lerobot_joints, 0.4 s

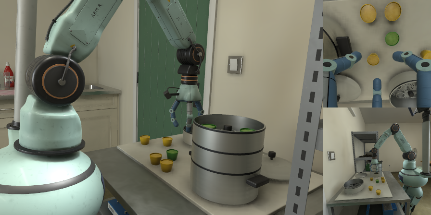R joints -4 20 115 -1 39 -54, 430 25 159, 0 -1 -100, 52 85 -1, 67, tips 0 -41 147, 36 20 147, -36 21 147. Torso joints 306. Base. Camera -121 -662 394, 53 83 -19, 85 -53 3
{"j1.pos": -3.6, "j2.pos": 20.4, "j3.pos": 115.0, "j4.pos": -1.2, "j5.pos": 39.2, "j6.pos": -53.9, "grip.pos": 47, "thumb_x.pos": 0.0, "thumb_y.pos": -41.4, "thumb_z.pos": 147.1, "index_x.pos": 35.9, "index_y.pos": 20.3, "index_z.pos": 146.7, "middle_x.pos": -35.6, "middle_y.pos": 20.7, "middle_z.pos": 146.7, "t1.pos": 306.4, "forward.pos": 0.0, "left.pos": 0.0, "turn_left.pos": 0.0}

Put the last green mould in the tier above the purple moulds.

{"j1.pos": -8.9, "j2.pos": 28.9, "j3.pos": 117.6, "j4.pos": -1.8, "j5.pos": 28.0, "j6.pos": -53.7, "grip.pos": 47, "thumb_x.pos": 0.0, "thumb_y.pos": -41.3, "thumb_z.pos": 147.0, "index_x.pos": 35.8, "index_y.pos": 20.2, "index_z.pos": 146.7, "middle_x.pos": -35.3, "middle_y.pos": 20.6, "middle_z.pos": 146.6, "t1.pos": 306.4, "forward.pos": -0.1, "left.pos": 0.1, "turn_left.pos": 0.0}
